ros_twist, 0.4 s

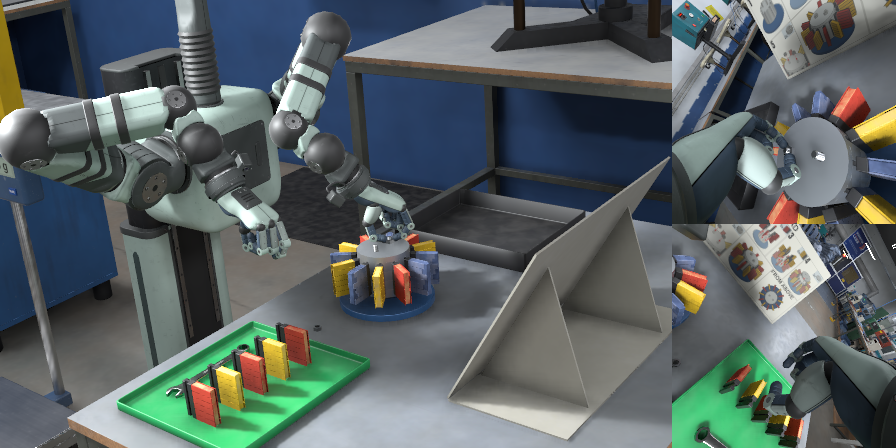R 428 -274 181, 2 1 -100, 100 -3 2, 13, tips 14 21 90, 14 58 91, 5 36 62, -8 34 55. L 458 8 104, 1 1 -100, -70 -71 -2, 4, tips 14 -27 90, 15 -49 91, 5 -37 52, -8 -37 47. Base. Camera 1416 -1276 784, -60 71 -37, 79 61 -9

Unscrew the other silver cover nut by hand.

right_twist: {linear: {x: 0.000, y: 0.000, z: 0.000}, angular: {x: 0.00, y: 0.00, z: 0.00}}
right_gripper: {position: 0.014}
right_thumb: {thumb_x: 0.000, thumb_y: 0.000, thumb_z: 0.000}
right_index: {index_x: 0.000, index_y: 0.000, index_z: 0.000}
right_middle: {middle_x: 0.000, middle_y: 0.000, middle_z: 0.000}
right_ring: {ring_x: 0.000, ring_y: 0.000, ring_z: 0.000}
left_twist: {linear: {x: 0.000, y: 0.000, z: 0.000}, angular: {x: 0.00, y: 0.00, z: 0.00}}
left_gripper: {position: 0.007}
left_thumb: {thumb_x: -0.002, thumb_y: 0.016, thumb_z: 0.003}
left_index: {index_x: 0.000, index_y: -0.009, index_z: 0.000}
left_middle: {middle_x: 0.000, middle_y: 0.000, middle_z: 0.000}
left_ring: {ring_x: 0.000, ring_y: 0.000, ring_z: 0.000}
cmd_vel: {linear: {x: 0.000, y: 0.000}, angular: {z: 0.000}}
